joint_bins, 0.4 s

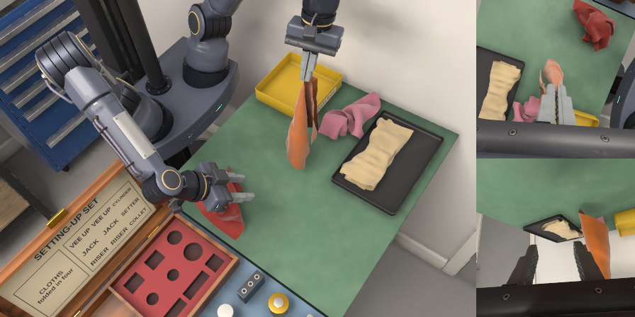R joints -4 20 -23 102 48 55 69, 509 -199 198, 36 67 -64, -88 47 0, 46. L joints -17 37 19 48 -16 100 -44, 520 43 377, 0 -26 -97, -97 -25 7, 2. Torso joints 525. Camera 889 -548 1091, -41 38 -83, 78 62 -10

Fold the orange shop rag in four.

134 132 133 129 139 133 117 102 128 128 128 128 128 128 128 0 128
